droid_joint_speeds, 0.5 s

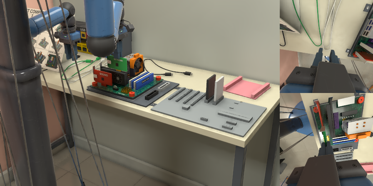R joints -30 -7 118 -1 -111 -60, 341 -66 997, 0 -1 -100, 100 0 0, 5. L joints 2 -14 112 0 -98 -2, 349 225 934, 0 0 -100, 0 -100 0, 26. Torso joints 845. Base. Camera -798 -1001 1489, 74 53 -42, 58 -82 -3

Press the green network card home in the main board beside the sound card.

[-0.33, 0.22, -0.49, 0.00, 0.27, 0.33, 1.00, -0.01, 0.00, 0.00, 0.00, 0.00, 0.01, 0.72, 0.000, 0.000, 0.000, 0.000]
